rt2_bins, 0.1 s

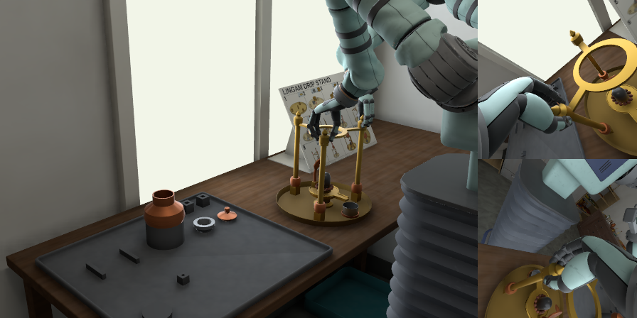R 392 -96 248, 0 0 -100, -80 60 0, 19, tips 12 24 104, 20 54 105, 6 56 105. L 393 87 247, -1 1 -100, -97 -25 1, 20, tips 13 -23 104, 20 -54 105, 6 -56 105. Base. Camera -377 1195 698, 65 -67 -36, -72 -70 0

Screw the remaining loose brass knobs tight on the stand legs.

0 128 129 128 128 127 88 242 128 129 128 128 128 128 128 128 128 128 129 128 128 128 89 242 128 128 128 128 128 128 128 129 127 128 128 128
